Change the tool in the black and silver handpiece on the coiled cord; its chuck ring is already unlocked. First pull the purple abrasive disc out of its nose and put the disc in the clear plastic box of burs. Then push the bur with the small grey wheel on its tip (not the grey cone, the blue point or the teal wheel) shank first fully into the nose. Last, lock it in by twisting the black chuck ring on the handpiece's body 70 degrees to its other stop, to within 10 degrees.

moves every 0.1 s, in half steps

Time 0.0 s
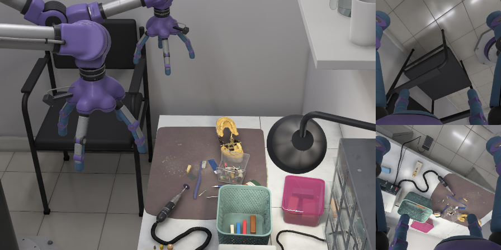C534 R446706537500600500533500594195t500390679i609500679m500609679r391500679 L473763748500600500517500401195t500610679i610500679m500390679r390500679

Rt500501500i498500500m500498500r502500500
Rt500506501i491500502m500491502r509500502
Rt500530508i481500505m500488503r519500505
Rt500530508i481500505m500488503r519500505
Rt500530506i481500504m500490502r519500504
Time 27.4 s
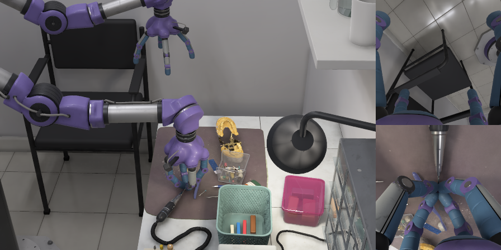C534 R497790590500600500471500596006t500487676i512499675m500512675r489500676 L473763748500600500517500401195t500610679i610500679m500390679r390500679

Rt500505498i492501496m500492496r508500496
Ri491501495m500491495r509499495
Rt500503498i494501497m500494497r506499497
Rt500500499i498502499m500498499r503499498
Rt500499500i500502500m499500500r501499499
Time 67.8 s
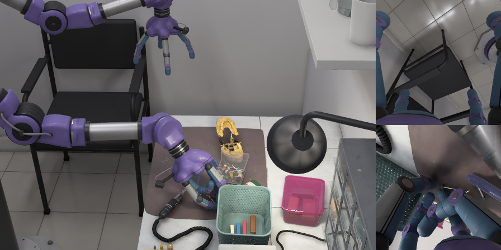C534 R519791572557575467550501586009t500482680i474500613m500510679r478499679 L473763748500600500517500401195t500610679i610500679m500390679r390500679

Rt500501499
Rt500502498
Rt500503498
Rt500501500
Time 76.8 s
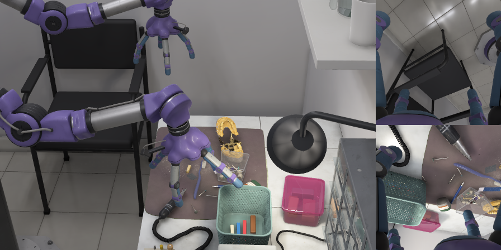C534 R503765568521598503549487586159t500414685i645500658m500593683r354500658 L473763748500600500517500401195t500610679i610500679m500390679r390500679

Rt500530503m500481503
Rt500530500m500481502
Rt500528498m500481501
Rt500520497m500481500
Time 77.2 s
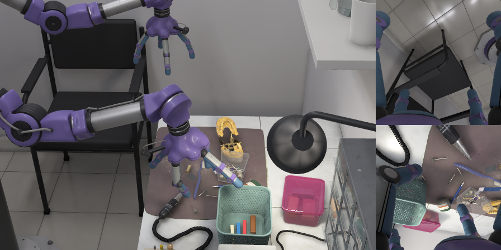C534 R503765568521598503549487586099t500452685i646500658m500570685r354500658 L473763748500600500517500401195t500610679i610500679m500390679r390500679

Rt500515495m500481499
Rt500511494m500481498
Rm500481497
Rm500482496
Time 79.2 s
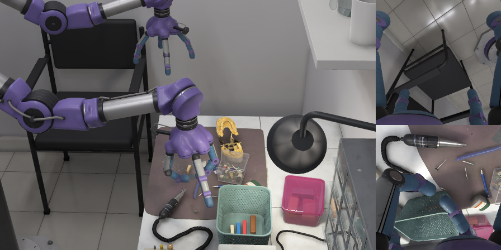C534 R502766567507599491595496532016t500481662i646500658m500517662r354500658 L473763748500600500517500401195t500610679i610500679m500390679r390500679

R500500500i503500497r500500499
Ri493500505m500501501r499500499
Ri484500512
Ri484500512
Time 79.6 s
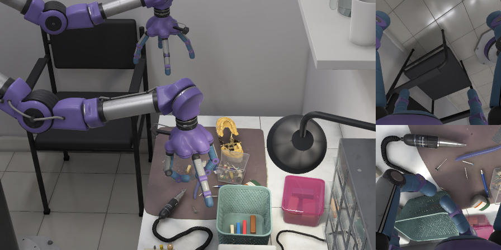C534 R502766567507599491595496532016t500482663i636500665m500517663r354500657 L473763748500600500517500401195t500610679i610500679m500390679r390500679

Ri483500511
Ri482500510
Ri482500509
Ri482500508
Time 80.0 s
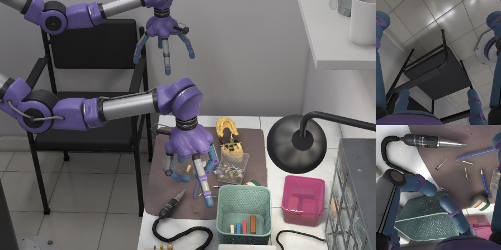C534 R502766567507599491595496532016t500482663i615500677m500518663r354500657 L473763748500600500517500401195t500610679i610500679m500390679r390500679

Ri481500507
Ri481500506
Ri481500505
Ri481500504
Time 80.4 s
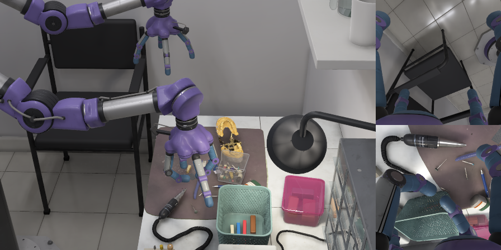C534 R502766567507599491595496532016t500482663i592500685m500518663r354500657 L473763748500600500517500401195t500610679i610500679m500390679r390500679

Ri480500503
R500502500i480500502
R500508500i480500501
R500518500i480500500
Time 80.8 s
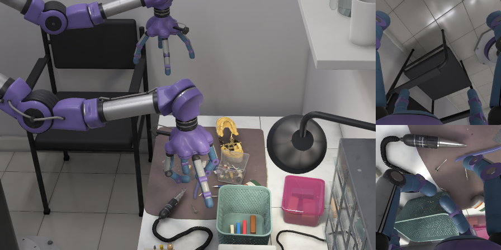C534 R502767567507599491595496532016t500482663i568500687m500518663r354500657 L473763748500600500517500401195t500610679i610500679m500390679r390500679

R502534500i481500499
R502546500i481500498
R502552500i481500497
R500550500i481500496
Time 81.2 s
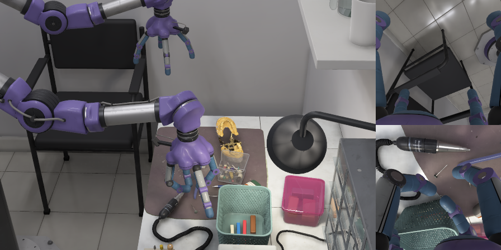C534 R502777567507599491595496532016t500482663i544500685m500518663r354500657 L473763748500600500517500401195t500610679i610500679m500390679r390500679

R500538500i482500495
R502526500i482500494
R502512500i482500493
Ri483500492
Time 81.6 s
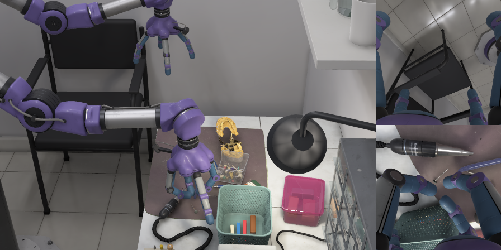C534 R503781567507599491595496532015t500483663i522500677m500518663r354500657 L473763748500600500517500401195t500610679i610500679m500390679r390500679

R498500500i484500491
Ri484500490
Ri485500490
Ri486500489
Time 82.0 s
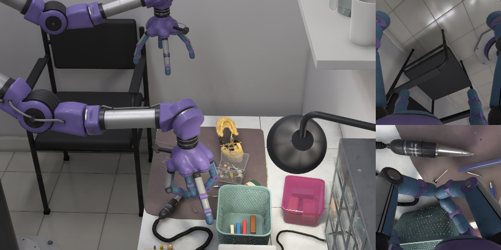C534 R502782567507599491595496532016t500482663i503500666m500518663r354500657 L473763748500600500517500401195t500610679i610500679m500390679r390500679

Ri486500488
Ri487500488
Ri488500487
Ri488500487
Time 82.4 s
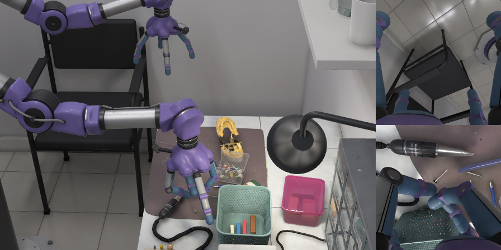C534 R502781567507599491595496532016t500482663i488500651m500518663r354500657 L473763748500600500517500401195t500610679i610500679m500390679r390500679

Ri489500486
Ri490500486
Ri491500485
Ri494500487
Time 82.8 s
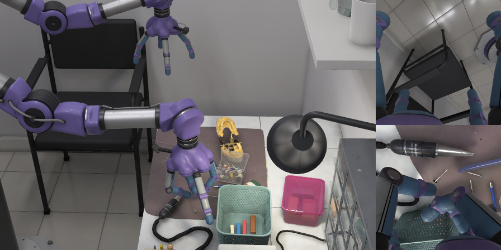C534 R502781567507599491595496532016t500482663i475500633m500518663r354500657 L473763748500600500517500401195t500610679i610500679m500390679r390500679

Ri496500490
Ri498500492
R500502500
R502510500i500500496
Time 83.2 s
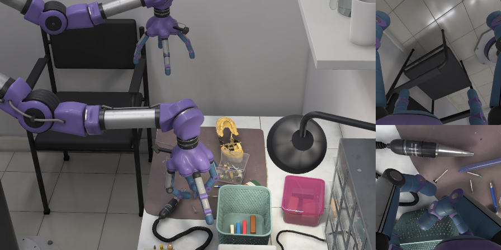C534 R502782567507599491595496532016t500482663i473500624m500518663r354500657 L473763748500600500517500401195t500610679i610500679m500390679r390500679

R504520500i500500496
R506536499500498500500i501500496
R506546499i501500496
R508544499i501500496
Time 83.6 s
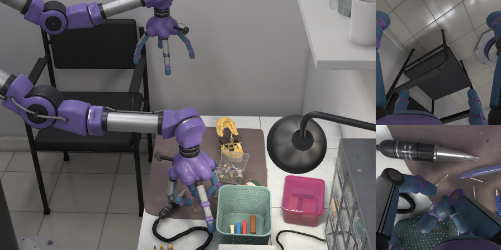C534 R504790567507599492594496533016t500483663i473500619m500518663r354500657 L473763748500600500517500401195t500610679i610500679m500390679r390500679

R508536499i501500496
R508526499i501500496
R506520499i500500497
R504510500i500500498
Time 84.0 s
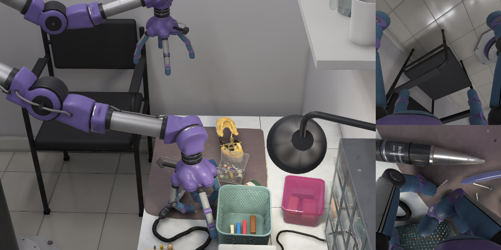C534 R505795567507599491594496533016t500483662i474500614m500518663r354500657 L473763748500600500517500401195t500610679i610500679m500390679r390500679

R502506500
hold
hold
hold
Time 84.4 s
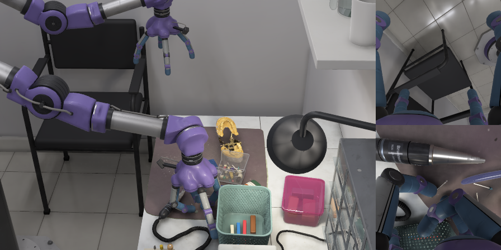C534 R505795567507599491594496533015t500483662i474500614m500518663r354500657 L473763748500600500517500401195t500610679i610500679m500390679r390500679

hold
hold
hold
Rm500494500
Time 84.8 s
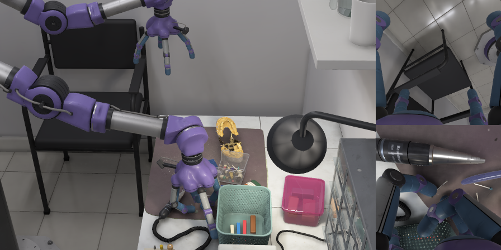C534 R505795567507599491594496533015t500483662i474500614m500518663r354500657 L473763748500600500517500401195t500610679i610500679m500390679r390500679

hold
hold
Rm500494500
Rm501494500
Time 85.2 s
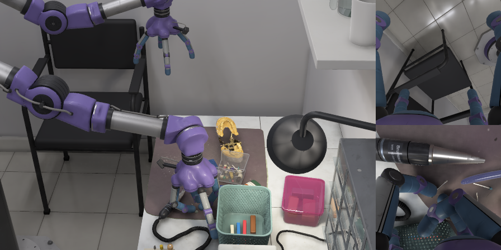C534 R505795567508599491594496533007t500483662i474500614m500510663r354500657 L473763748500600500517500401195t500610679i610500679m500390679r390500679

Rm501494500
Rm501494500
Rm500494500
hold
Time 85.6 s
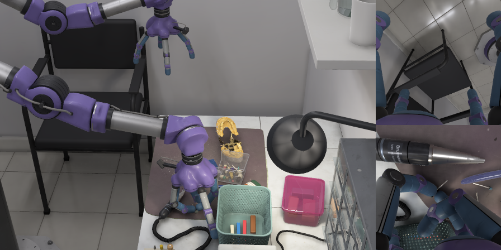C534 R505795567508599491594496533000t500483662i474500614m501503663r354500657 L473763748500600500517500401195t500610679i610500679m500390679r390500679

hold
hold
hold
hold
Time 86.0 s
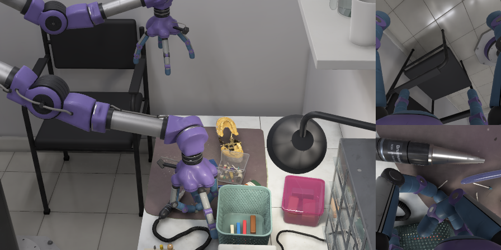C534 R505795567508599491594496533000t500483662i474500614m500501663r354500657 L473763748500600500517500401195t500610679i610500679m500390679r390500679

hold
hold
hold
hold
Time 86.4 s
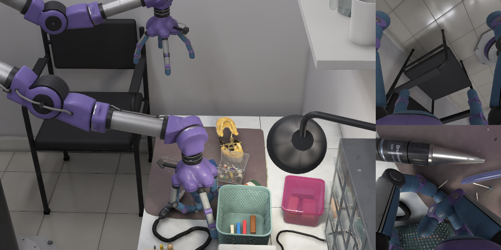C534 R505795567508599491594496533000t500483662i474500614m500501663r354500657 L473763748500600500517500401195t500610679i610500679m500390679r390500679

hold
hold
hold
hold
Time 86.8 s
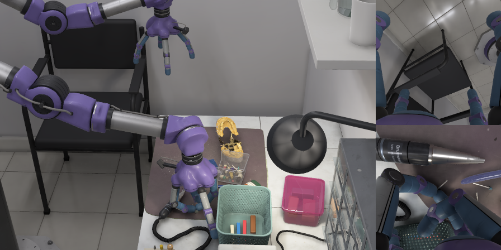C534 R505795567508599491594496533000t500483662i474500614m500501663r354500657 L473763748500600500517500401195t500610679i610500679m500390679r390500679

hold
hold
Rm500494499
Rm499494499
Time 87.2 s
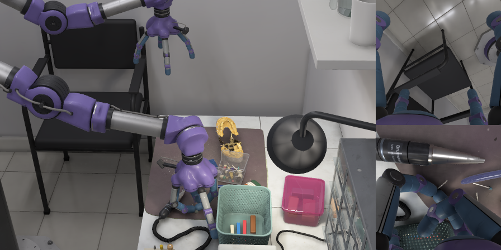C534 R505795567508599491594496533000t500483662i474500614m500499662r354500657 L473763748500600500517500401195t500610679i610500679m500390679r390500679

Rm499496499
Rm499499501
Rm500500501
Rt500499501
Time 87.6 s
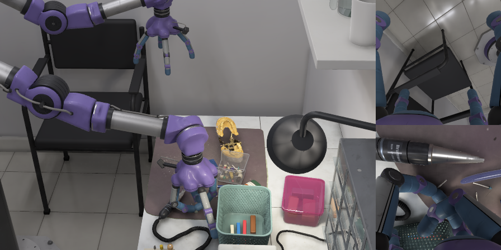C534 R505795567508599491594496533000t500483663i474500614m500497663r354500657 L473763748500600500517500401195t500610679i610500679m500390679r390500679

hold
Rm500501501
hold
hold
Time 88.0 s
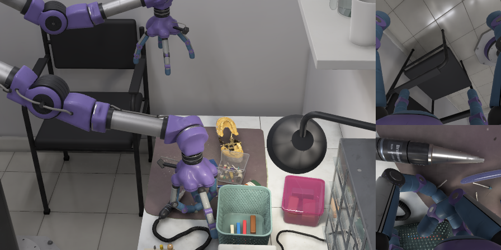C534 R505795567508599491594496533000t500482663i474500614m500497663r354500657 L473763748500600500517500401195t500610679i610500679m500390679r390500679

Rm500492495
hold
hold
Rt500501500m500497498
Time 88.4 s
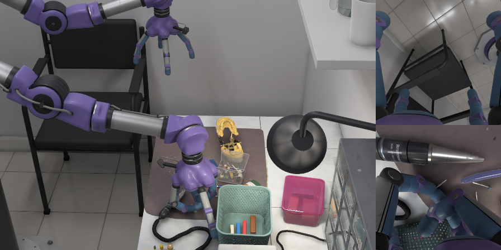C534 R506795567508599491594496533000t500481663i474500614m500494662r354500657 L473763748500600500517500401195t500610679i610500679m500390679r390500679

hold
hold
hold
hold
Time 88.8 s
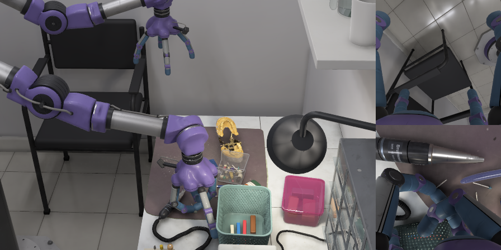C534 R505795567508599491594496533000t500481663i474500614m500494662r354500657 L473763748500600500517500401195t500610679i610500679m500390679r390500679

hold
R498504498
hold
hold
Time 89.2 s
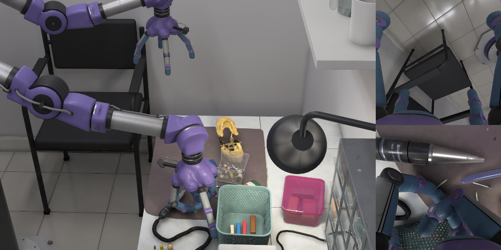C534 R505795567507599491594496533000t500482663i474500614m500494662r354500657 L473763748500600500517500401195t500610679i610500679m500390679r390500679

R498502498
hold
hold
R500500500
